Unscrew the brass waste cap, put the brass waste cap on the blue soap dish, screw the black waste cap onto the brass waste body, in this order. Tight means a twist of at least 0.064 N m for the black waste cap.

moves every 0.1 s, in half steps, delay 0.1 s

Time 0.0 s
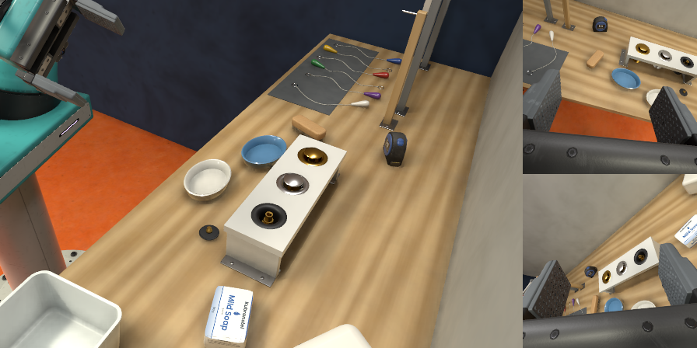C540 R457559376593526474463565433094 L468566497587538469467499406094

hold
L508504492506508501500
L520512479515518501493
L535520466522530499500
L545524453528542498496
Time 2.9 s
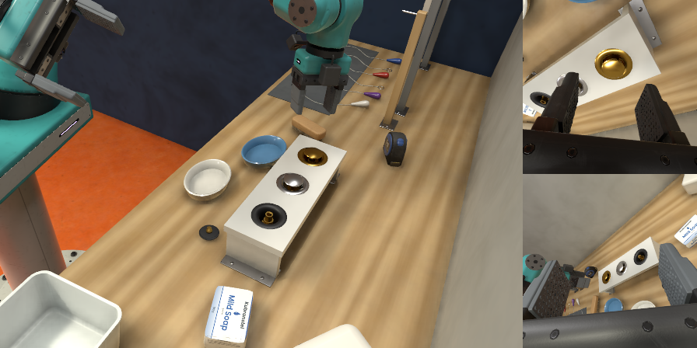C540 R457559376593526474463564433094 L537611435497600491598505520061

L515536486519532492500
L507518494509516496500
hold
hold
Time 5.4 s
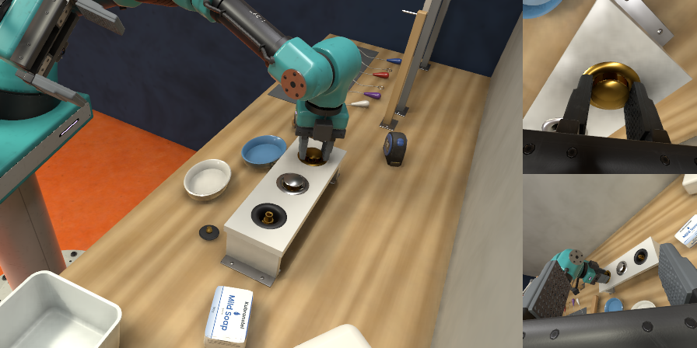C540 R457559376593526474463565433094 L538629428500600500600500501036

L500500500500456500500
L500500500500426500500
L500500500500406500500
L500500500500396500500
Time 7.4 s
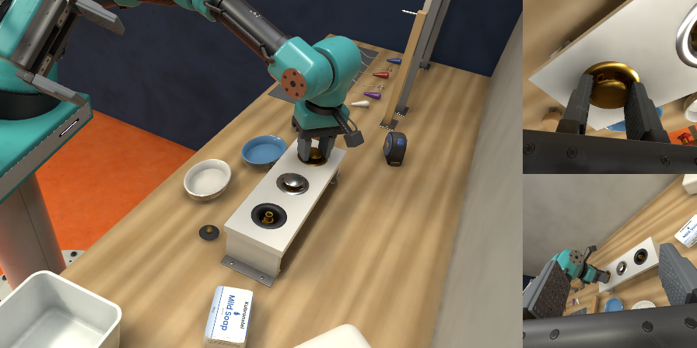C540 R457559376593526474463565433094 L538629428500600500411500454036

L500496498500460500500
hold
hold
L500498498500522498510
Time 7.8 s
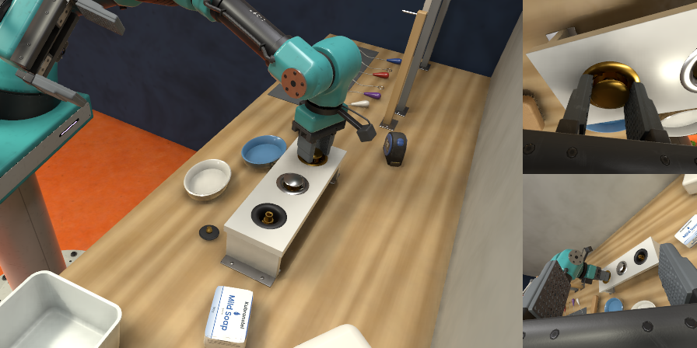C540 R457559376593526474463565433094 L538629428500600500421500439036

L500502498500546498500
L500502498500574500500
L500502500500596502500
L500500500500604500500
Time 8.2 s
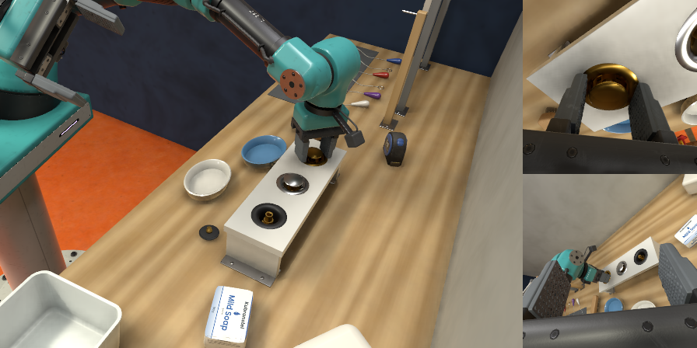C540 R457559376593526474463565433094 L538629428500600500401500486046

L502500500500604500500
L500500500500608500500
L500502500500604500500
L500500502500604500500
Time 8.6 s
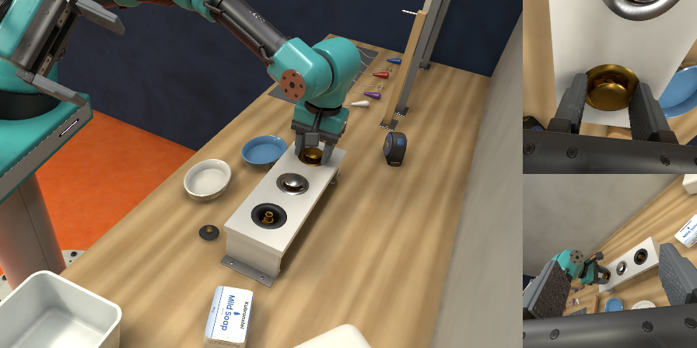C540 R457559376593526474463565433094 L538629428500600500420500561046

L500500500500606500500
L500500500500606500500
L500500500500604500500
L500500500500604502500
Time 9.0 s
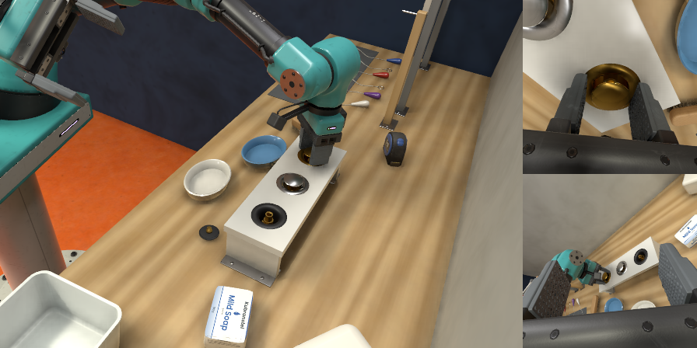C540 R457559376593526474463565433094 L538629428500600500488500599046

L500500500500604502500
L500500500500606500500
L500498500500604498500
L500500500500604500500
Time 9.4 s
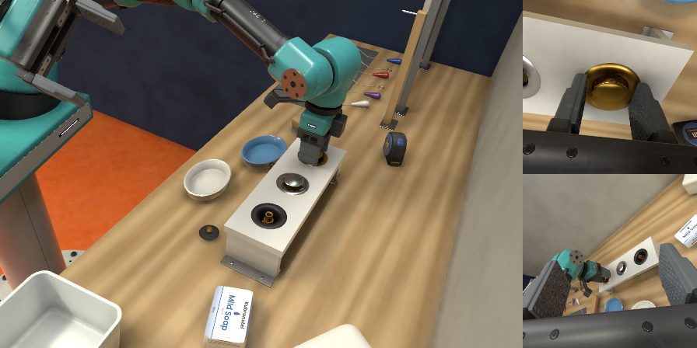C540 R457559376593526474463565433094 L538629428500600500562500578046

L500500500500604500500
L500500500500606500500
L500500500500606500500
L500502500500604500500
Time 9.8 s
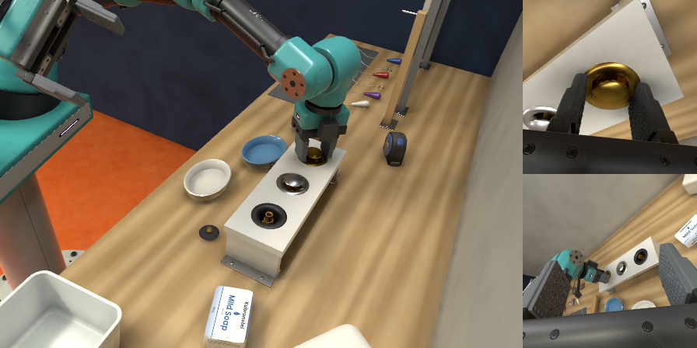C540 R457559376593526474463565433094 L538629428500600500599500511046

L500500500500606500500
L500498500500604500500
L500500500500606500500
L500500500500606500500
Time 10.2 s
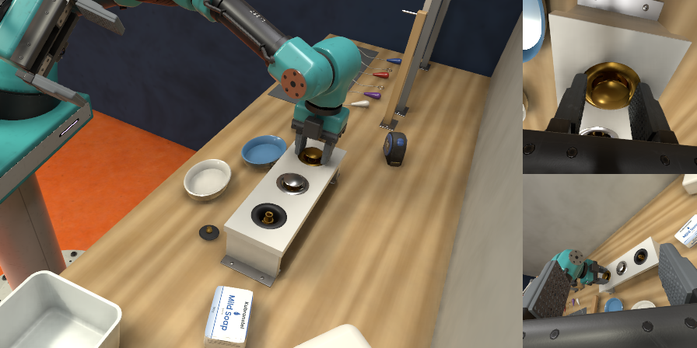C540 R457559376593526474463565433094 L538629428500600500578500437046

L500500500500606500500
L500500500500606500500
L500500500500606500500
L500500500500606500500
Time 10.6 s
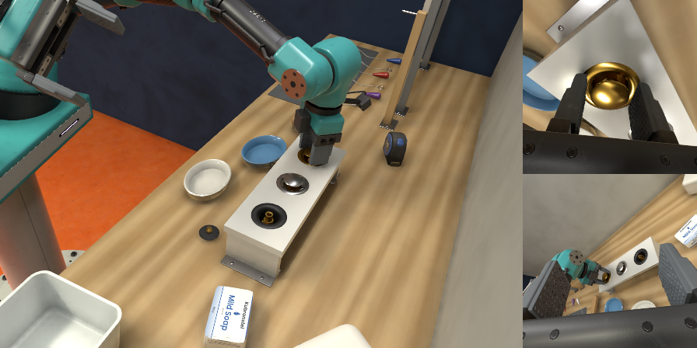C540 R457559376593526474463565433094 L538629428500600500509500400046

L500500500500596500500
L500500500500584500485
L500500500498542500500
L500500500498488500500
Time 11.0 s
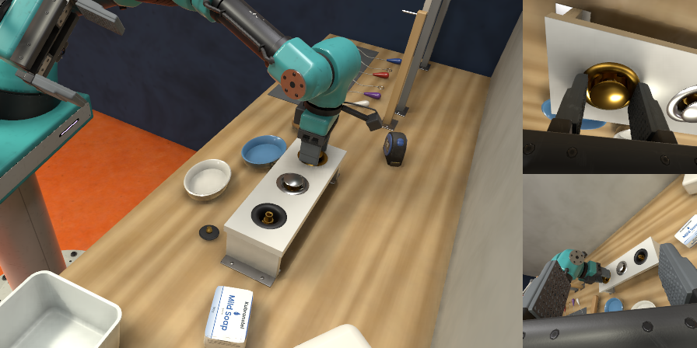C540 R457559376593526474463565433094 L538629428500600500454500411038

L500500498500440500500
L500500498500412500500
L500500498500398500493
L500500500500394500504
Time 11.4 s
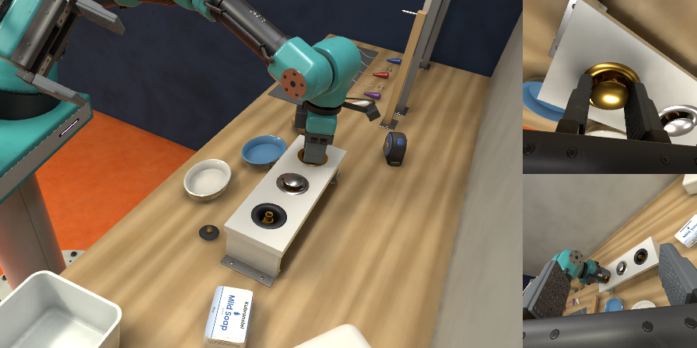C540 R457559376593526474463565433094 L538629428500600500511500401037

L500500500500394500500
L500500500500394500500
L500500500500394500500
L500500500500394500500
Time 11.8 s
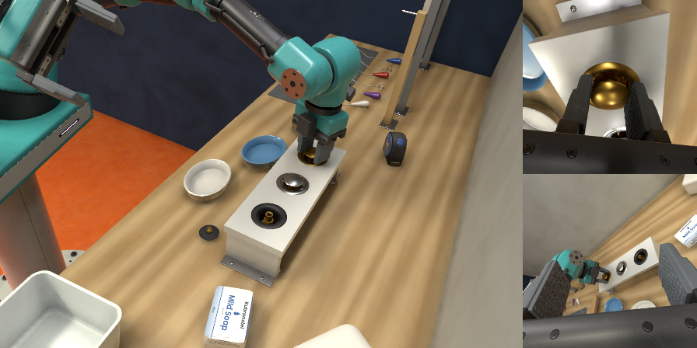C540 R457559376593526474463565433094 L538629428500600500578500438037

L500500500500394500500
L500500500500396500500
L500500500500392500500
L500500500500394500500
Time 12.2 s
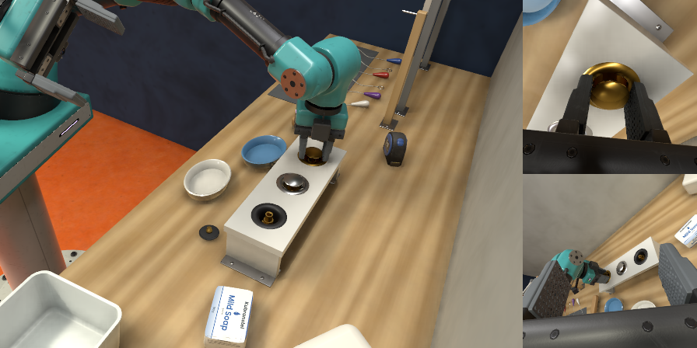C540 R457559376593526474463565433094 L538629428500600500599500514037

L500500500500396500500
L500500500500394500500
L500500500500396500500
L500500500500394500500
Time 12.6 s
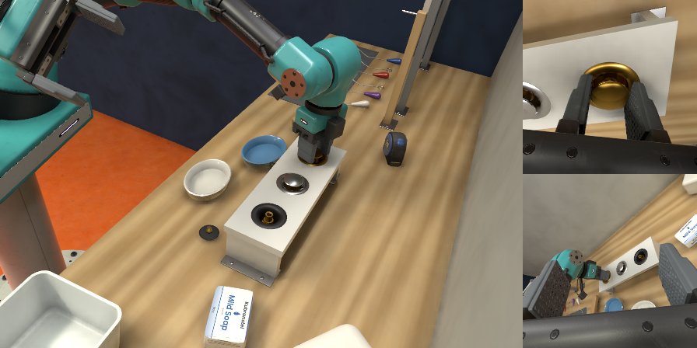C540 R457559376593526474463565433094 L538629428500600500560500580037

L500500500500396500500
L500500500500396500500
L500500498500396500500
L500500498500394500500
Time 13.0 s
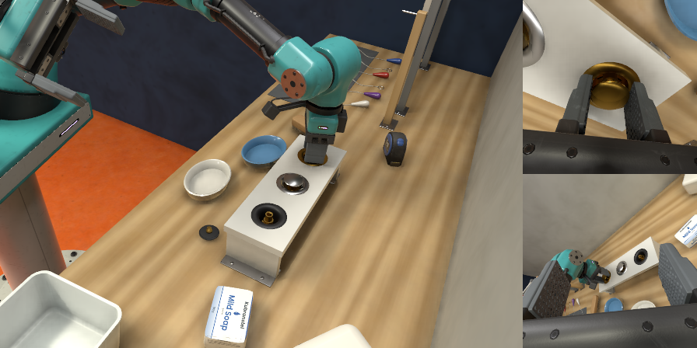C540 R457559376593526474463565433094 L538629428500600500485500599037

L500500498500396500500
L500498498500394500500
L500498498500394500500
L500498498500396500500
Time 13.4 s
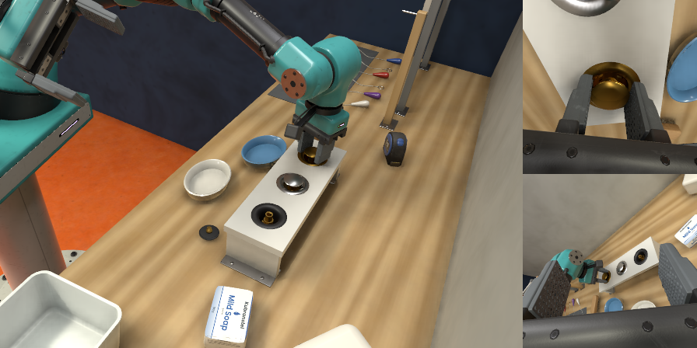C540 R457559376593526474463565433094 L538629428500600500419500559037

L500496498500394500500
L500496498500392500500
L500494498500394500500
L500494498500398500500
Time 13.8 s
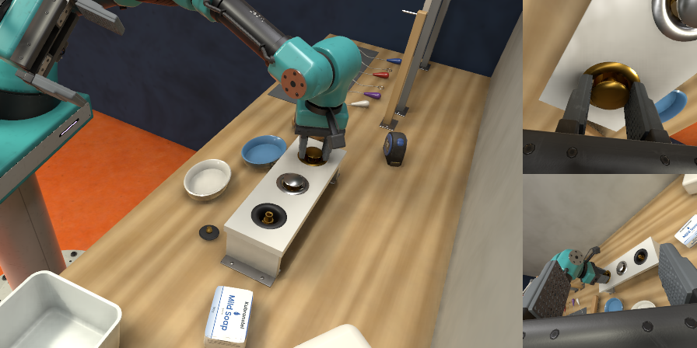C540 R457559376593526474463565433094 L538629428500600501401500483037

L500494498498410498500
L500494498498436498500
L500494498500468500500
hold
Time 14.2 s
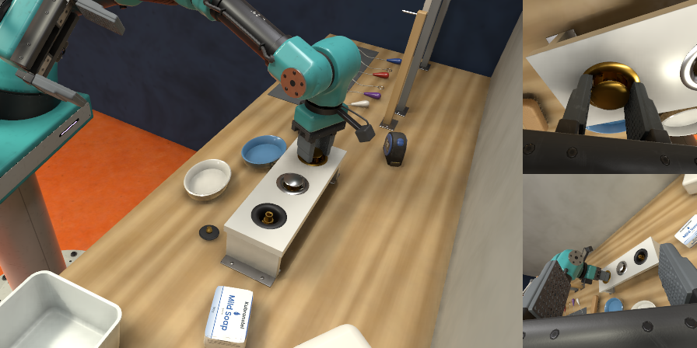C540 R457559376593526474463565433094 L538629428500600500421500439037

hold
L500498498500522500510
L500500498500546500500
L500502498500574500500
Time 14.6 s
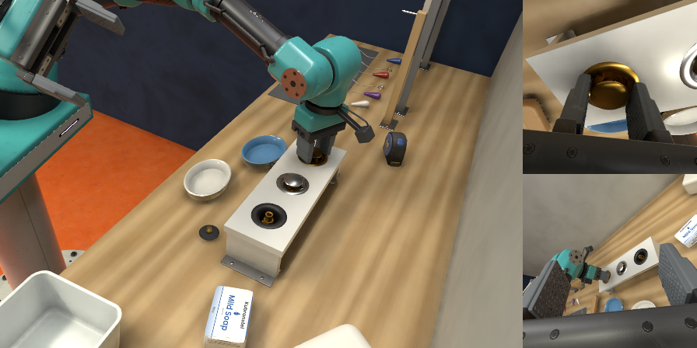C540 R457559376593526474463565433094 L538629428500600500412500452047

L500502500498596500500
L500500502498604500500
L502500502500604500500
L500500500500606500500
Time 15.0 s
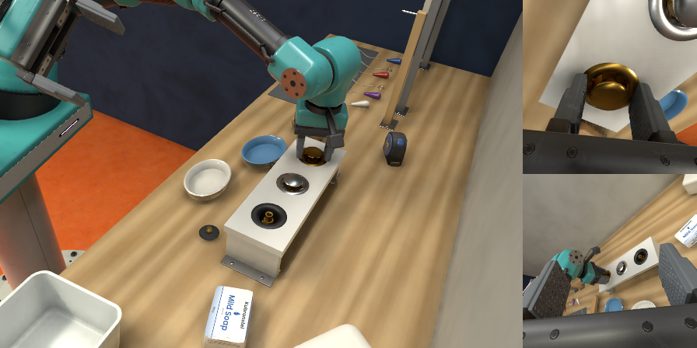C540 R457559376593526474463565433094 L538629428500600500403500525047

L500500500500604500500
L500498500500606500500
L500500500500604500500
L500500500500606500500
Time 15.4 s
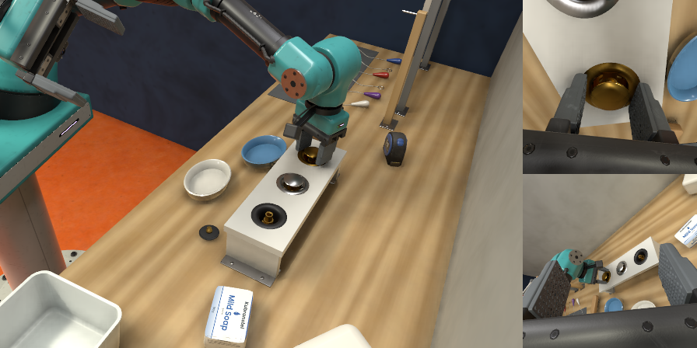C540 R457559376593526474463565433094 L538629428500600500450500587047

L500500500500604500500
L500500500500606500500
L500500500500606500500
L500500500500604500500
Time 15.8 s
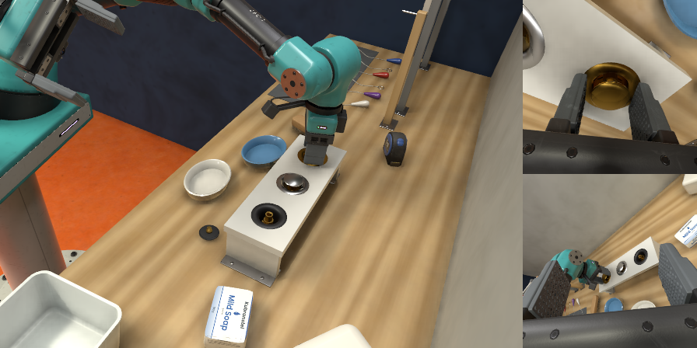C540 R457559376593526474463565433094 L538629428500600500526500597047

L500500500500606500500
L500500500500606500500
L500500500500606500500
L500500500500606500500
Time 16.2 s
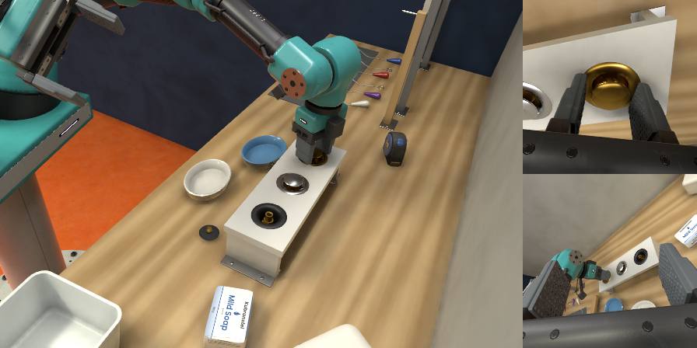C540 R457559376593526474463565433094 L538629428500600500587500548047

L500500500500606500500
L500500500500606500500
L500500500500604500500
L500500500500604500500
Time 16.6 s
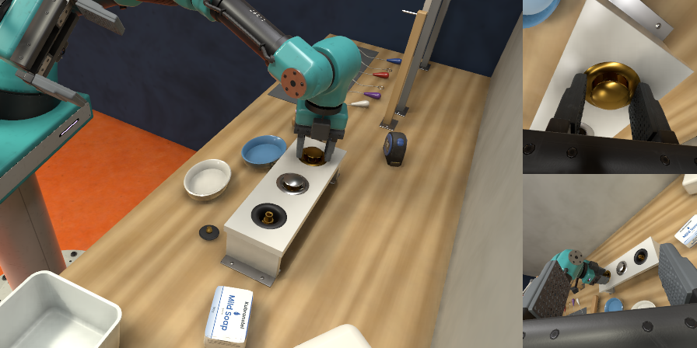C540 R457559376593526474463565433094 L538629428500600500596500471047

L500500500500604500500
L500500500500604500500
L500500500500606500500
L500500500500606500500
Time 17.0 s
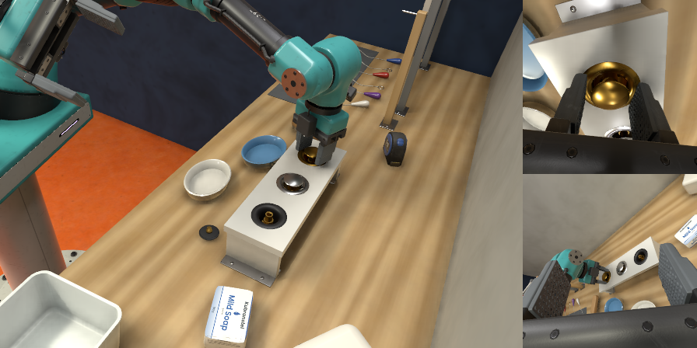C540 R457559376593526474463565433094 L538629428500600500547500412047

L500500500500606500500
L500500500500604500500
L500500500500596500500
L500500500500584500484
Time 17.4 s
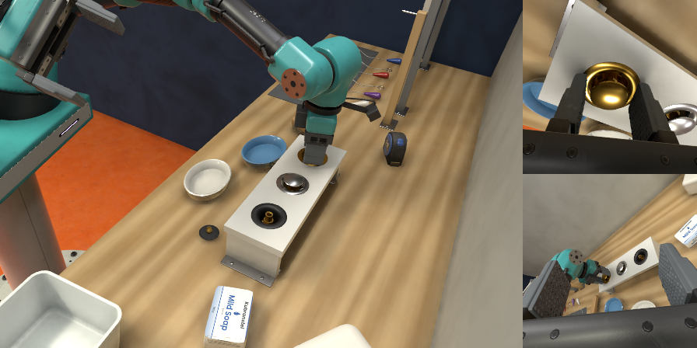C540 R457559376593526474463565433094 L538629428500600500472500404047

L500500500500540500500
L500500500498486500500
L500500498500442500500
L500500498500412500500
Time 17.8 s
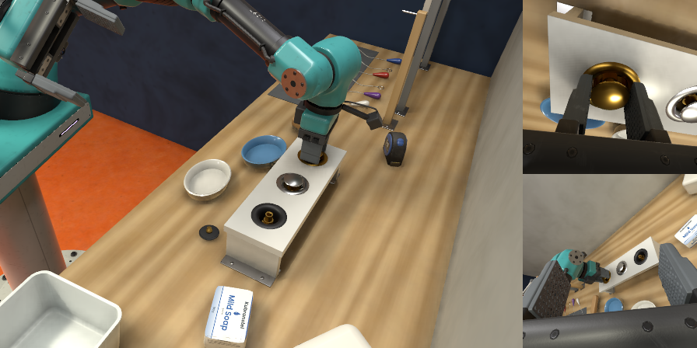C540 R457559376593526474463565433094 L538629428500600500473500404036

L500500498500398500500
L500500500500394500500
L500500500500394498500
L500500500500396500500
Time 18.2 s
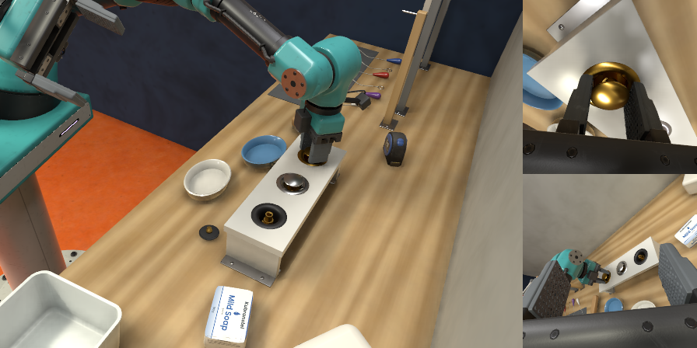C540 R457559376593526474463565433094 L538629428500600500549500413036

L500500498500394500500
L500500500500394500500
L500500500500394500500
L500500500500394500500
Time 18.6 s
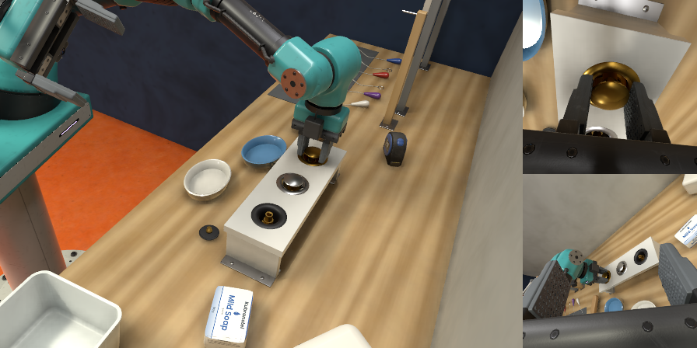C540 R457559376593526474463565433094 L538629428500600500597500474036

L500500500500396500500
L500500500500394500500
L500500500500396500500
L500500500500396500500
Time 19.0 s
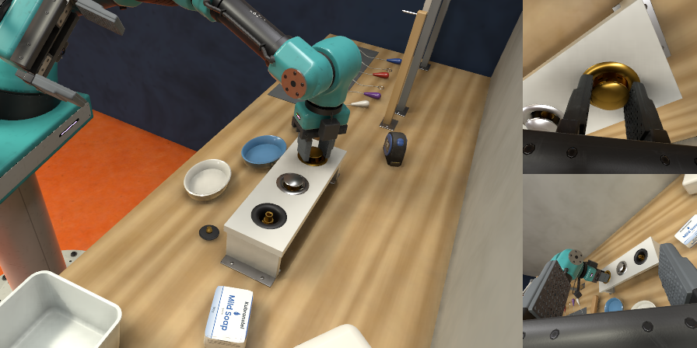C540 R457559376593526474463565433094 L538629428500600500587500550036

L500500500500394500500
L500500500500396500500
L500500500500394500500
L500500498500392500500
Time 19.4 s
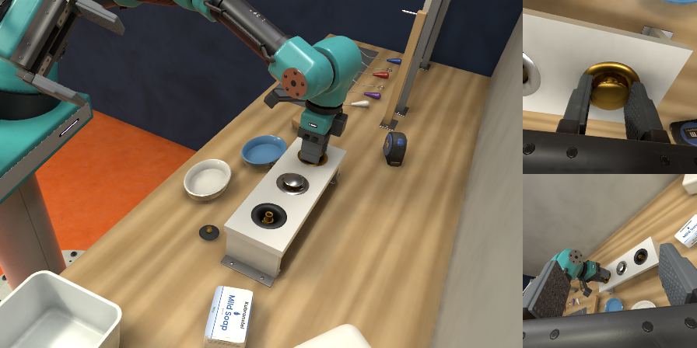C540 R457559376593526474463565433094 L538629428500600500525500597036

L500500498500392500500
L500500498500394500500
L500500500500396500500
L500500498500396500500
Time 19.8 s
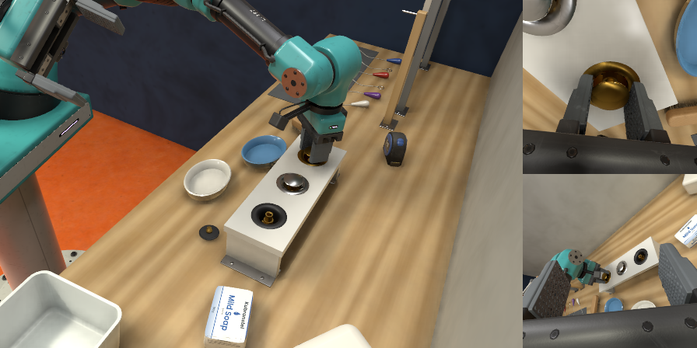C540 R457559376593526474463565433094 L538629428500600500448500586036

L500498498500394500500
L500498498500396500500
L500498498500396500500
L500496498500394500500
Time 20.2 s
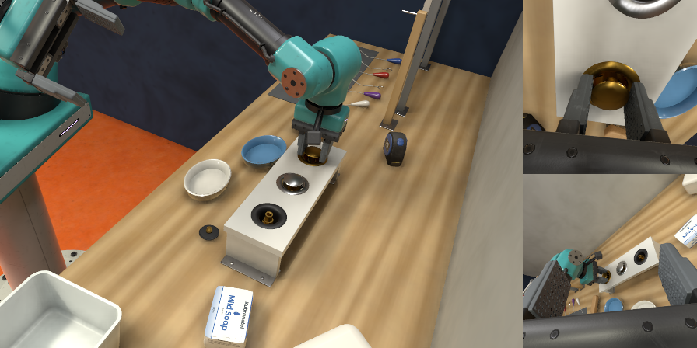C540 R457559376593526474463565433094 L538629428500600500403500523036

L500496498500394500500
L500496498500400500500
L500494498500410500500
L500494498500434500500
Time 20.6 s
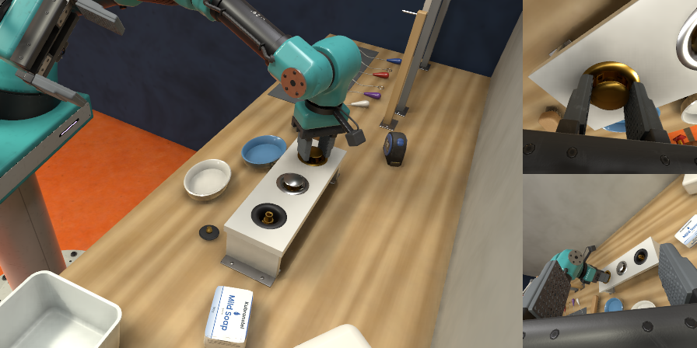C540 R457559376593526474463565433094 L538629428500600500413500451036

L500496498500466500500
hold
hold
L500498498500522500510
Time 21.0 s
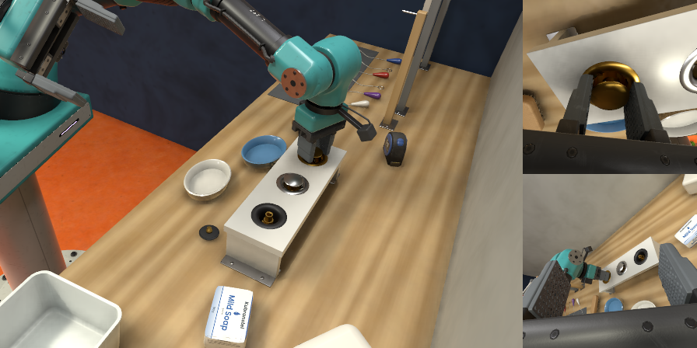C540 R457559376593526474463565433094 L538629428500600500421500439036

L500500498500548500500
L500502500500574500500
L500502502498594500500
L500500500498604500500
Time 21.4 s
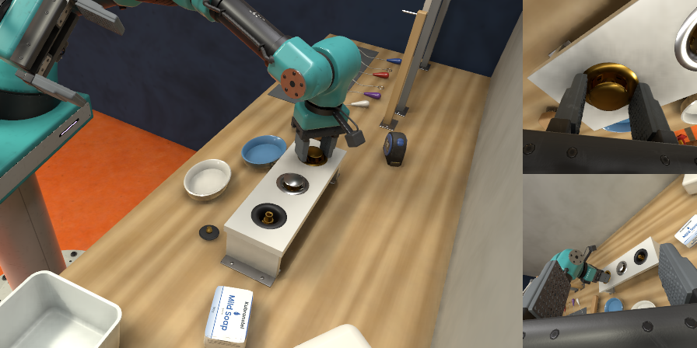C540 R457559376593526474463565433094 L538629428500600500401500485046

L500498500500606500500
L500500500500606500500
L500500500500604500500
L500500500500606500500
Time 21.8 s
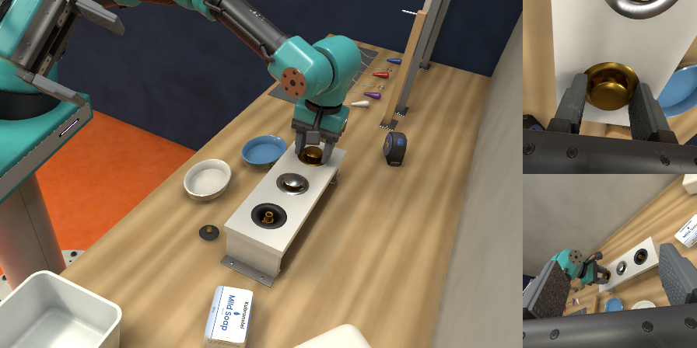C540 R457559376593526474463565433094 L538629428500600500421500561046

L500500500500604500500
L500500500500606500500
L500500500500606500500
L500500500500606500500
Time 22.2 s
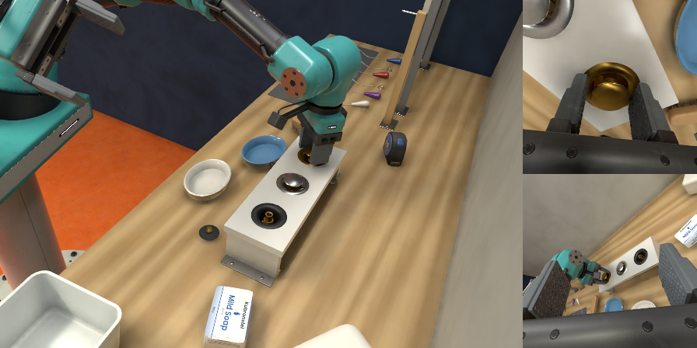C540 R457559376593526474463565433094 L538629428500600500488500599046

L500500500500604500500
L500500500500606500500
L500500500500606500500
L500500500500604500500
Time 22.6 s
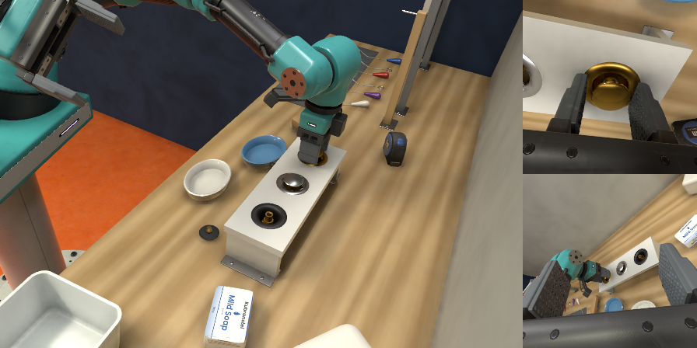C540 R457559376593526474463565433094 L538629428500600500562500578046

L500500500500604500500
L500500500500604500500
L500500500500604500500
L500500500500606500500
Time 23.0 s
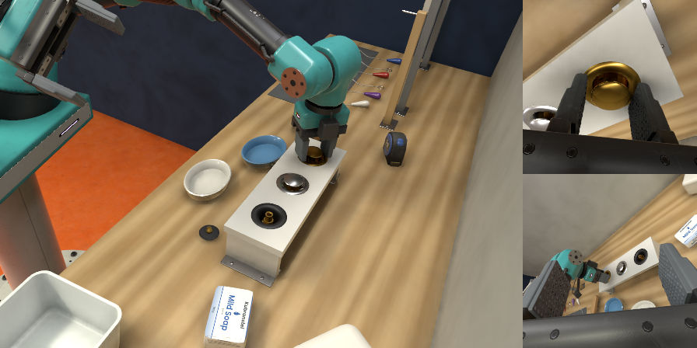C540 R457559376593526474463565433094 L538629428500600500599500511046

L500500500500606500500
L500500500500604500500
L500500500500606500500
L502500500500604500500
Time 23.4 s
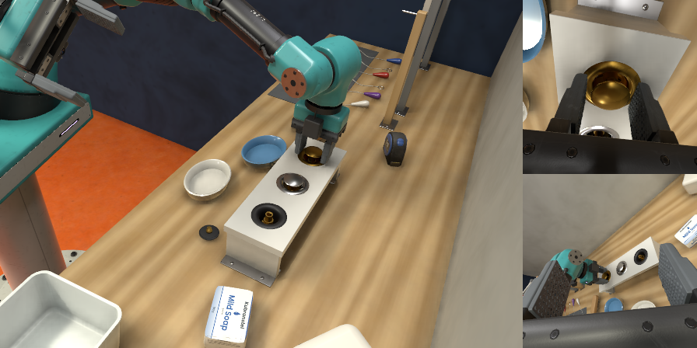C540 R457559376593526474463565433094 L538629428500600500578500437046

L502500500500606500500
L500500500500606500500
L498500500500604500500
L500500500500604500500
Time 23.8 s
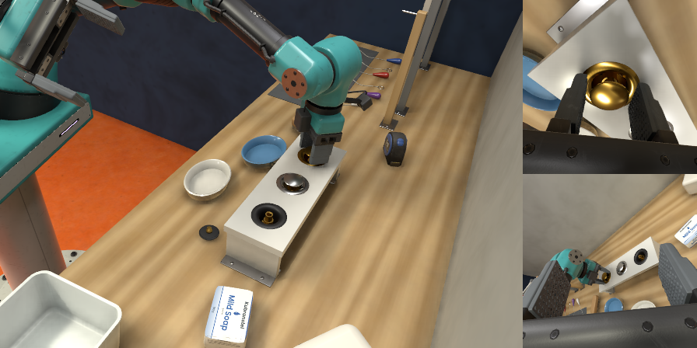C540 R457559376593526474463565433094 L538629428500600500509500400046

L500500500498598500500
L500500500498584500485
L500500500500542500500
L500500500500488500500
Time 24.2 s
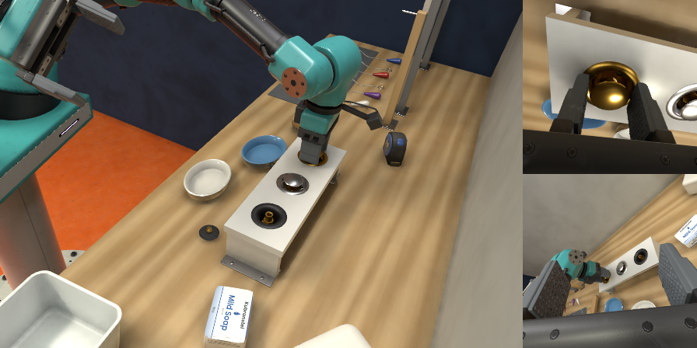C540 R457559376593526474463565433094 L538629428500600500455500411037

L500500498500440500500
L500500500500410500500
L500500500500398500494
L500500500500394500500
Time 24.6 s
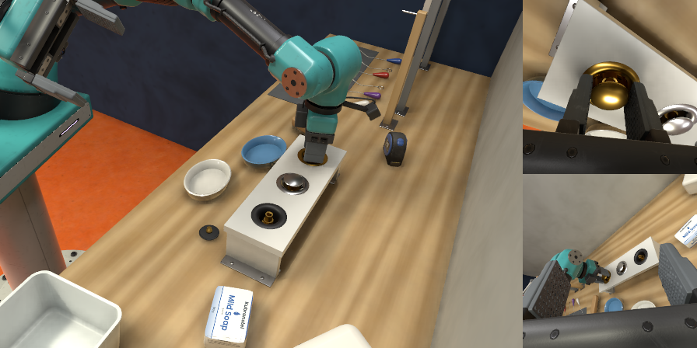C540 R457559376593526474463565433094 L538629428500600500511500401036

L500500498500392500500
L500500498500396500500
L500500500500396500500
L500500500500394500500
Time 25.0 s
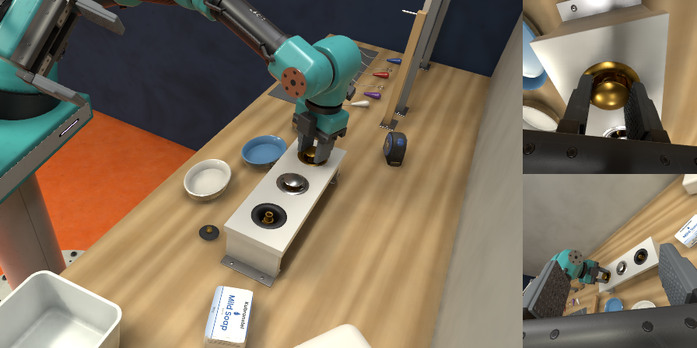C540 R457559376593526474463565433094 L538629428500600500578500438036

L500500500500394500500
L500500498500394500500
L500500498500394500500
L500500500500396500500
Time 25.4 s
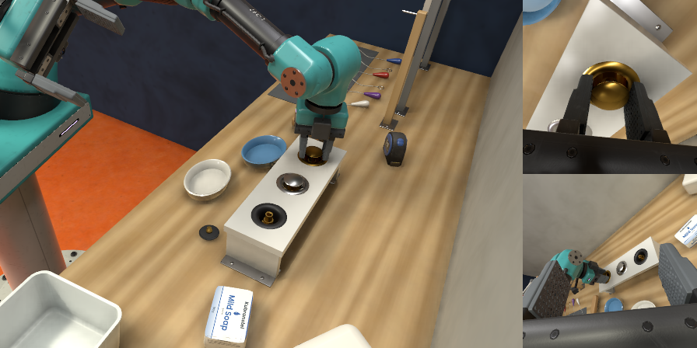C540 R457559376593526474463565433094 L538629428500600500599500513036

L500500500500396500500
L500500500500394500500
L500500498500394500500
L500500498500392500500
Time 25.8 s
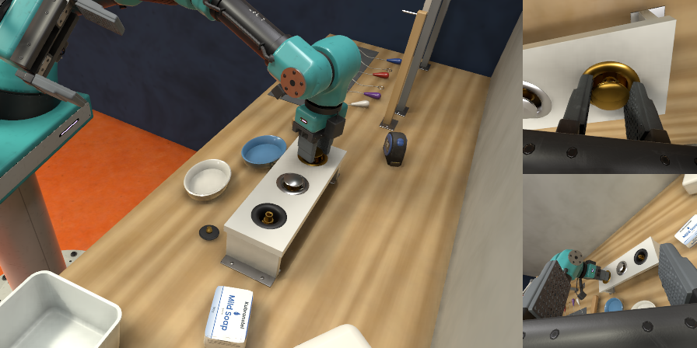C540 R457559376593526474463565433094 L538629428500600500560500580036

L500500498500396500500
L500500500500396500500
L500500500500394500500
L500500498500394500500
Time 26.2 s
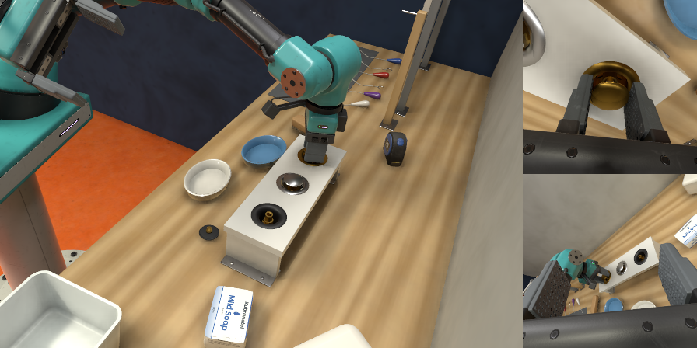C540 R457559376593526474463565433094 L538629428500600500485500599036

L500500498500394500500
L500500498498392500500
L500498498498394500500
L500498498500396500500
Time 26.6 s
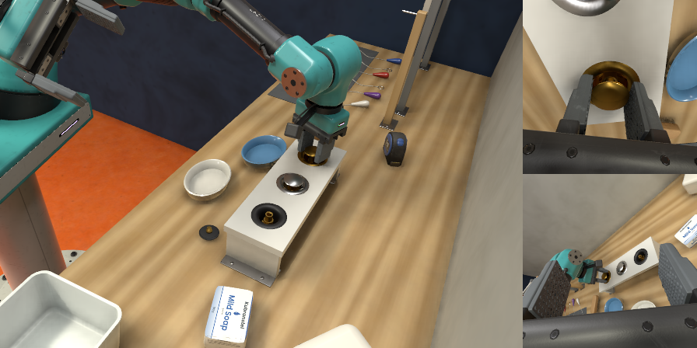C540 R457559376593526474463565433094 L538629428500600500419500559036

L500496498500394500500
L500496498500394500500
L500496498500396500500
L500494498500400500500
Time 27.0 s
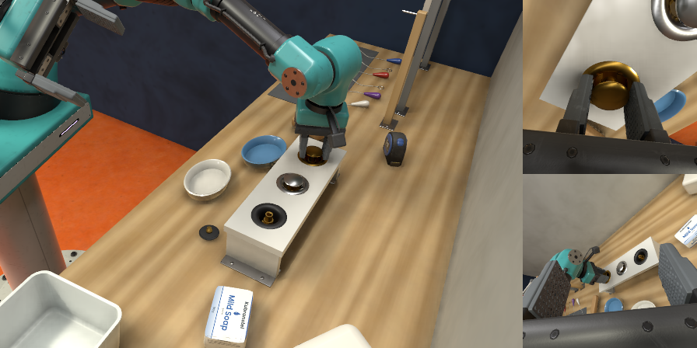C540 R457559376593526474463565433094 L538629428500600500401500484036

L500494498500410500500
L500494498500434498500
L500494498500468498500
L500494498500492500500
